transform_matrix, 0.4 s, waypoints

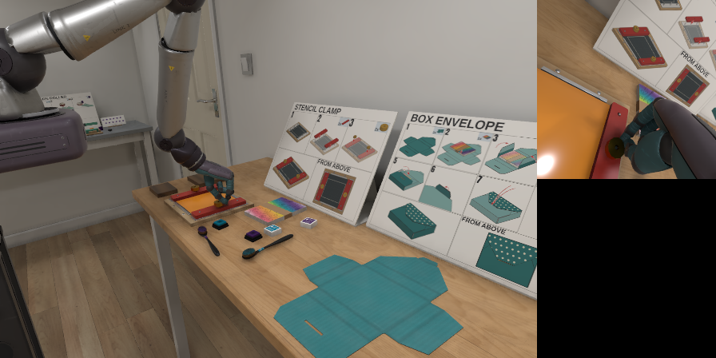R 467 27 40, 1 -1 -100, 98 -19 1, 0, tips 9 51 117, 16 57 124, 7 44 66, -10 42 59, -21 40 53. Base. Camera 68 -863 419, 50 80 -32, 83 -55 -8
matrix: 0.187 0.982 0.011 0.467 0.982 -0.187 -0.013 0.027 -0.011 0.013 -1.000 0.040; gripper: 0.000; thumb: 0.009 0.051 0.117; index: 0.016 0.057 0.124; middle: 0.007 0.044 0.066; ring: -0.010 0.042 0.059; little: -0.021 0.040 0.053
base: 0.000 0.000 0.000

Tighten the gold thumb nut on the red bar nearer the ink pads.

matrix: 0.203 0.979 0.010 0.464 0.979 -0.203 -0.006 0.031 -0.004 0.011 -1.000 0.039; thumb: 0.015 0.038 0.123; index: 0.016 0.054 0.124; middle: 0.007 0.044 0.067; ring: -0.010 0.041 0.061; little: -0.021 0.040 0.054
